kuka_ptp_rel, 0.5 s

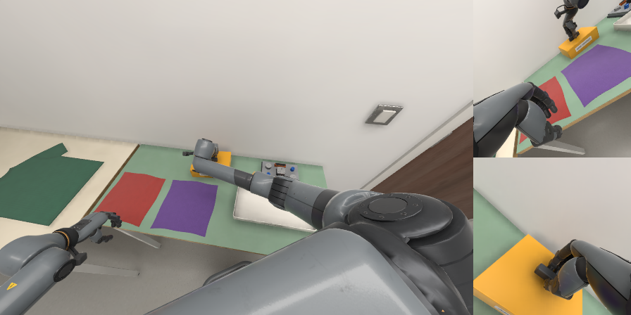R joints 36 12 -45 64 -2 -70 75, 663 -92 81, -1 0 -100, 91 -41 -1, 10, tips 17 34 123, 25 61 124, 6 60 125, -13 40 63. L joints -21 74 -16 125 46 -34 14, 428 333 131, 0 0 -100, -90 43 0, 24, tips 17 -26 123, 25 -67 124, 6 -67 124, -13 -41 66. Torso joints 770. Base. Camera 121 -27 740, 59 -23 -78, -36 -93 0

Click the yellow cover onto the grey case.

R: PTP_REL {A1 -0.88, A2 2.29, A3 2.86, A4 9.11, A5 0.86, A6 -6.80, A7 -3.40}
R: GRIP(0.0)
R: SET_middle({middle_x 0.0, middle_y -0.9, middle_z -0.2})
R: SET_ring({ring_x -0.1, ring_y 1.0, ring_z -4.9})
L: PTP_REL {A1 -0.20, A2 0.03, A3 0.12, A4 0.09, A5 -0.08, A6 0.07, A7 0.04}
L: GRIP(24.8)
